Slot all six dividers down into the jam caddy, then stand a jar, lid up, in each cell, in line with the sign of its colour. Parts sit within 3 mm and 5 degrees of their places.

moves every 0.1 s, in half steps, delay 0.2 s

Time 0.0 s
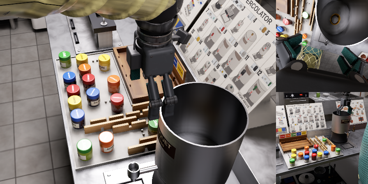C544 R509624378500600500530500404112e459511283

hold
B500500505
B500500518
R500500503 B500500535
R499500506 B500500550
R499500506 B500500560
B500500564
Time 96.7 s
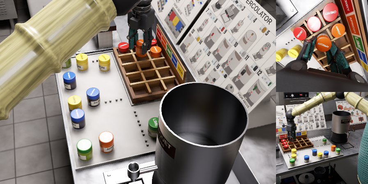C544 R506683503500600500585501447042e490571396

R499500498
hold
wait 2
R500506503
R500512503
R500524500
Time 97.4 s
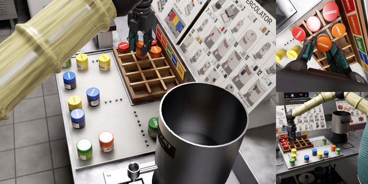C544 R506684503500600500585500447042e490571396

R500530500
R500532500502500499500
R500528500
R499518498
R499508498
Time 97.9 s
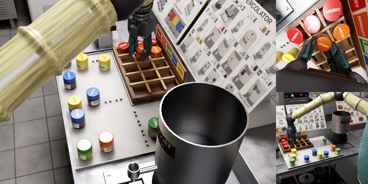C544 R506691503500600501585500447042e491575398

R500502500
R500502500
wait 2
R500504500500500500510
R500504500500500500507
hold
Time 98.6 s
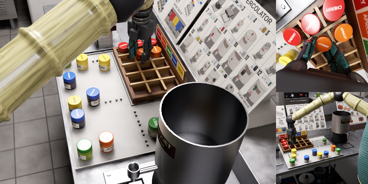C544 R506693503500600501585500447042e491576399

hold
R499490498
R499476498e502490493
R499460498e502480489
R500446497e499472488
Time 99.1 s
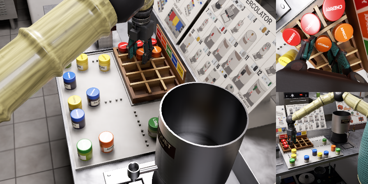C544 R506692503500600501585500447050e491575398

R495450486500502500504e500464480
R487472467498506501500
R483490445498510501500
R478498421500512500500
R473498408500514500500
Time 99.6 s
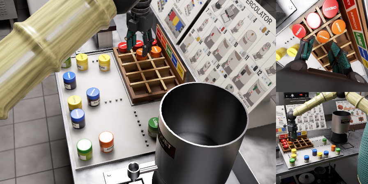C544 R504682498500600501583500444054e491565391

R470496400498516501500e505440441
R470498400498516501500e504442439
R471500402498516501500e498444444
R470500400498516501500e493446448
R470498400498516501500e490448447
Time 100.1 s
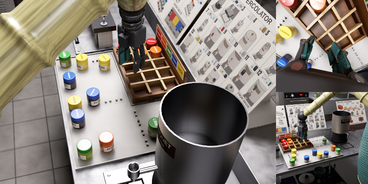C544 R497682472501600501575500433054e491547376

R470498400498516501500e487448450
R471500399498516501500e484450452
R471500402498516501500e481452454
R471500402498516501500e479454456
R470500400498516501500e476456458
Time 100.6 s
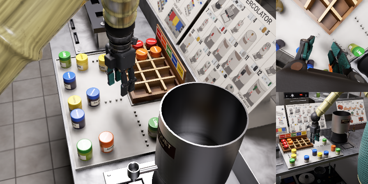C544 R489682444500600501563500423054e487533362

R471500402498516501500e474458462
R472502406497516500500e473462468
R472506410497514500500e474466475
R477510422498512501500e475474486
R482516436498510501500e480482500
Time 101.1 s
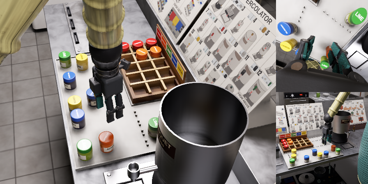C544 R481682418501600501551500414054e479521352

R486520455498508501500e486492511
R491520472e491498514
R496514485499502498500e497502512
R498508494499502498500e498502511
R499504498e498502507
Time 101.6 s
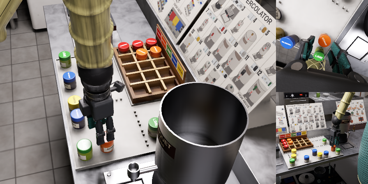C544 R477687404500600501544500410054e476519354

Re500502503
hold
hold
hold
R501512502
R503524500
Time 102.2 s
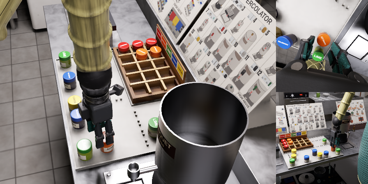C544 R477688404501600500544500410054e475519355

R503532500
R500532500
R498520501
hold
R499500498
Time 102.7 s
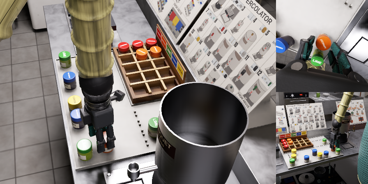C544 R477695404500600500544500410054e475523363

R499500498500500500480
R500500500
hold
hold
hold
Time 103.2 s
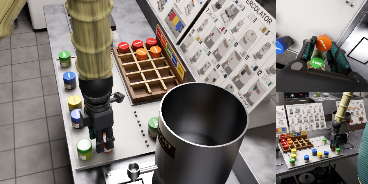C544 R477695404500600500544500410043e475523364

hold
R500486500
R500468500
R499440506
R501420514500498500500
R504426535500494500500e513482425
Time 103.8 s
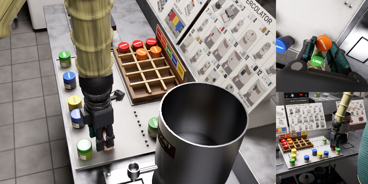C544 R477690404500600500544500410043e475519356

R509446558501490502500e523504458
R515472584501486502500e526520501
R516490598500484500500e527534532
R514498602500482500500
R517498605502482499500
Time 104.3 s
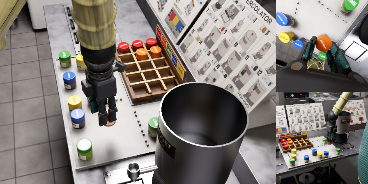C544 R480676419500600500551500414043e480521350

R517500605502482499500
R515500606502482499500e521546554
R517500605502482499500
R517500602503484500500
R517500602503484500500
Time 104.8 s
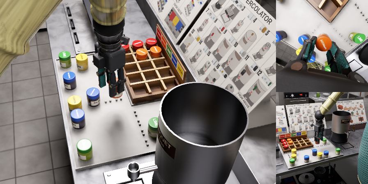C544 R484675448500600500565500424043e486533364

R516500604502482499500e509552558
R514500605502482499500e506554558
R516500601502482499500e502552559
R516500598502484499500e499552558
R514502592502486499500e497552555
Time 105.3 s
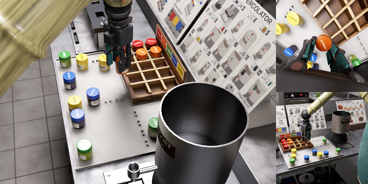C544 R488676476499600500577500436043e488548380

R513510578502488499500e495548549
R510514560503490498500e496542541
R506520541503492498500
R502526523
R501526512500498500500
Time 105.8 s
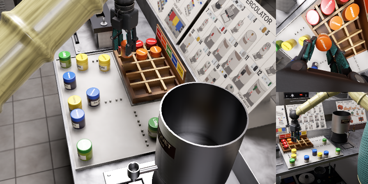C544 R492678497500600500584500446043e487560393

R501520504
R500512500
R499506498502500499500
R500502500
R500500500
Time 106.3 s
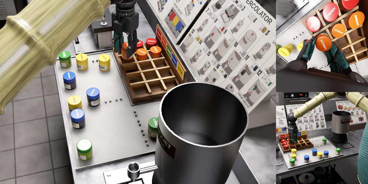C544 R492683499500600500585500447043e487564395

hold
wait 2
R500504500
R500512500
R499522498
R499530498
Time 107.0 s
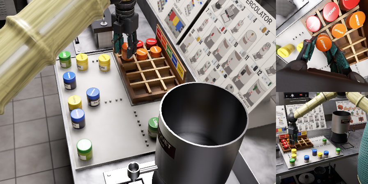C544 R492685499500600501585500447043e487564396

R500532500
R501528502
R500518500
R499508498
R499502498
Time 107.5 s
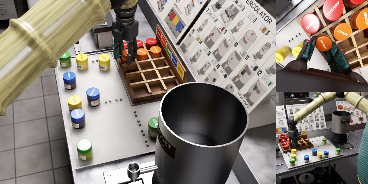C544 R492693499500600501585500447043e488568398

hold
hold
R498500501500500500510
R498500501500500500507
hold
hold
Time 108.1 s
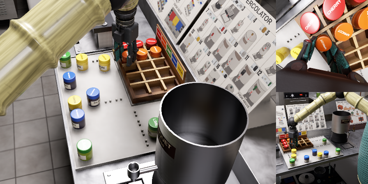C544 R492693499500600501585500447051e488569398

R500492500e506502495
R500478500
R499462498
R494446499
R483450500500500500504
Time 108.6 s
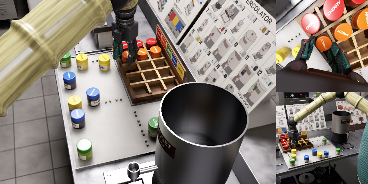C544 R492690499500600501585500447050e488566396

R464472499
R439492499
R414498499e471478514
R400498500498502501500
R397498500
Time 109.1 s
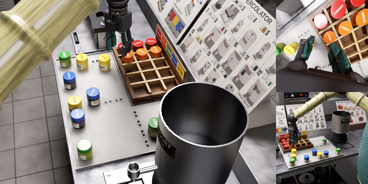C544 R482682499500600501585500447054e482558397

R394500500
R394500500e454476522
R396502498e455482524
R404506500e455484524
R416512498500502500500e458490524
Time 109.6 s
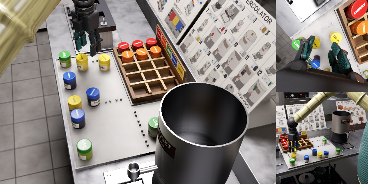C544 R453682499500600500584500446054e469551404

R432518499
R452518499
R470518500
R484514499
R493510500
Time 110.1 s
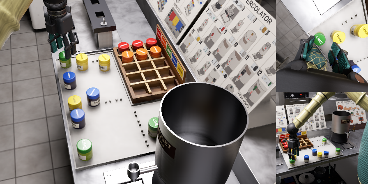C544 R435686498500600500584500445054e460551409

hold
hold
R502500499
hold
hold
hold
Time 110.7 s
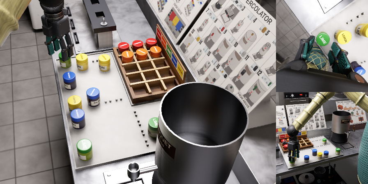C544 R433688498500600500584500446054e459551410

R497510500
R496524501
R498532501
R498534501
R497522500
hold
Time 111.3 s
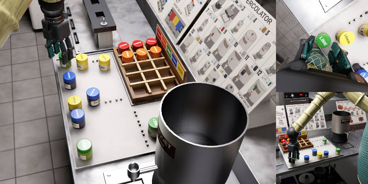C544 R433693499500600500584500445054e459555413

hold
R502498499500500500480
hold
hold
R500500500
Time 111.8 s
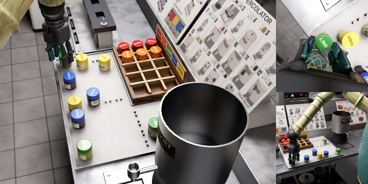C544 R433695498500600500584500445049e458555413

hold
hold
R500486500
R500468500e508486484
R502440499e510470473
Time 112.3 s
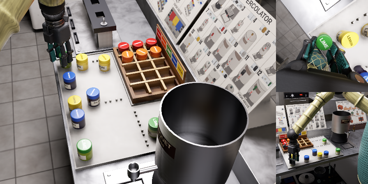C544 R433694499500600500584500445043e458554413

R506418498e509458466
R524414499500502500500e515458461
R542428499e525472461
R570456497500504500500
R589478495500506500500
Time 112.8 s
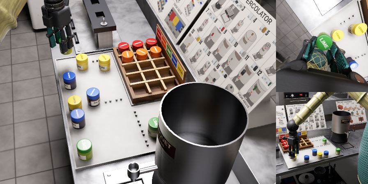C544 R440673498500600501583500445043e462545404

R598494494500508500500
R602498493500508500500e548516474
R604500494500506500500e551522474
R604500494500506500500e545520476
R602500493500508497500e540520477
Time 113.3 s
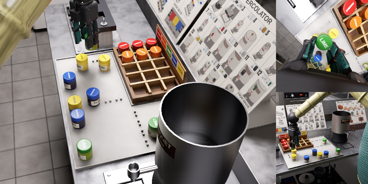C544 R464672497499600500580501440043e475548396

R602498493500508497500
R602498493500506500500
R604498494500506500500
R604500494502508499500
R601500494500508497500e534528485
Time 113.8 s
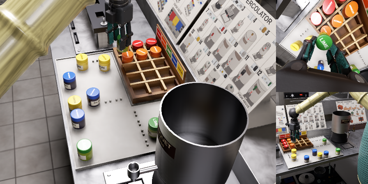C544 R493672495499600500576501435043e486555390

R591502494500506497500
R581508494500506500500
R565516496
R549526498500502497500
R532532499500502497500
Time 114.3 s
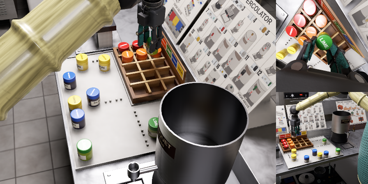C544 R518675494499600500571501430043e494563387

R514534499
R507532500
R503526500
R500516500e506512501
hold
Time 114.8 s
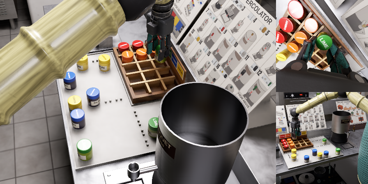C544 R522683493500600500571500430043e496569389

R499500498
hold
hold
hold
R498504501
R498512501
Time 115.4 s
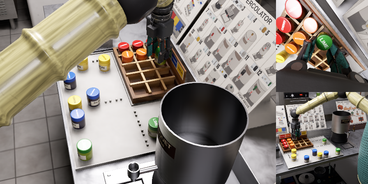C544 R522684493500600501571500430043e496570389

R498522501
R498530501
R498532501
R500530500
R500518500
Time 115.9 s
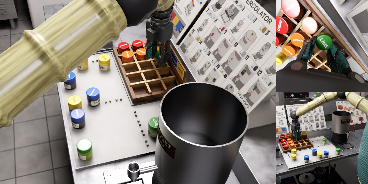C544 R521689494500600500571500430043e496574391

R499508498
R499502498
hold
hold
R500504500500500500510
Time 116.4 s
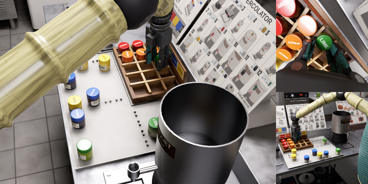C544 R521693494501600501571500430043e496575391

R500504500500500500505
hold
R500498500
R500490500
R500478500
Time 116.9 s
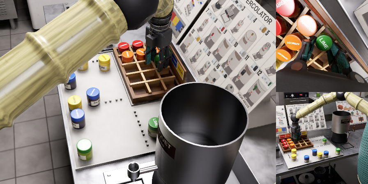C544 R521693494500600501571500430048e496575391

R500462500e502484489
R499446498
R498448491500500500506
R496470478
R495488456498500501500
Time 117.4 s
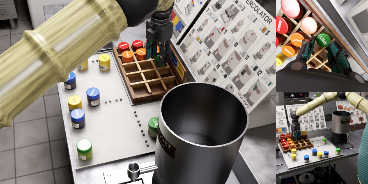C544 R521684493501600501571500430048e496569388

R494498432
R494498412e519456433
R490498400e521454424
R490498397e516454425
R490500397e512454426
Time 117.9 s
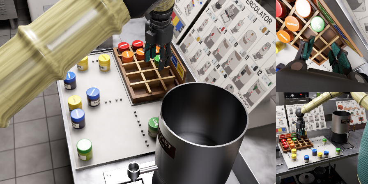C544 R520682476501600501571500430054e500558374

R490500397498498501500e510460427
R489500396e509462426
R490500397e507466427
R490500397e505468426
R491502402e503472430
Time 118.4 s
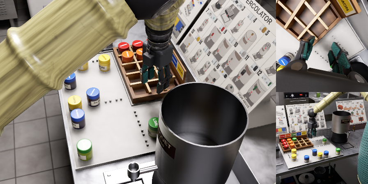C544 R517682448500600501572500430054e502546353

R491506409e502476436
R493512420e501484449
R495516436
R496518455
R498518474
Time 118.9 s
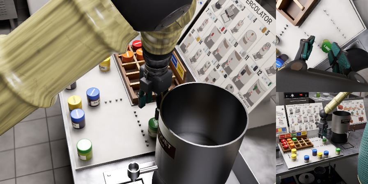C544 R515684423500600501572500430054e502540337

R498516484
R498510494500498500500
R500504500
hold
hold
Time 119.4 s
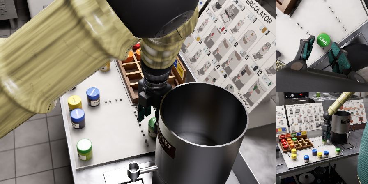C544 R515688417500600501572500431054e503541336

hold
R500510500
R502524499
R502534499
R501532502e510518517
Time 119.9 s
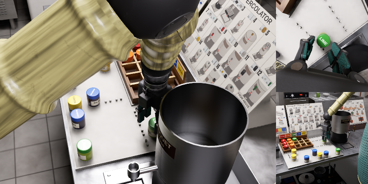C544 R515690417500600501572500431054e503542338

R500520500e507514510
Re502504503
hold
R498500501500500500480
hold
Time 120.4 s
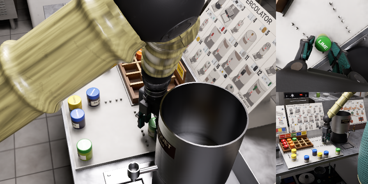C544 R515695417500600501572500431053e505544340

R500500500
hold
hold
hold
R500484500
R498466501
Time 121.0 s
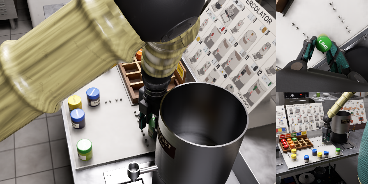C544 R515695417500600501572500431042e505545340

R498440507e487474470
R498422514e485472466
R497426535500498500500e485478486
R495444556500496500500e489490516
R493472580498492501500e495506546
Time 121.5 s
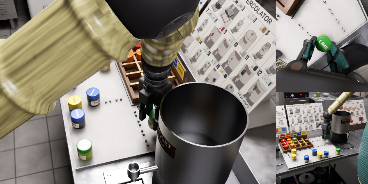C544 R515681420500600501572500431042e501538334

R494488598500492500500e499520568
R493500603500492500500e498528577
R492498606502492499500e496530578
R491500604502490499500e497532575
R491498604502490499500e494532575
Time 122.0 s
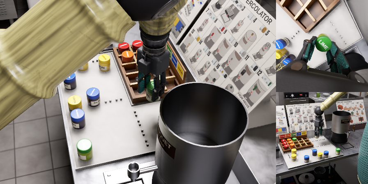C544 R513676443499600499577500436042e500544352

R491500604502492499500e489536576
R492500602502492499500
R494500598502492499500
R493502590502492499500
R493508578502494499500
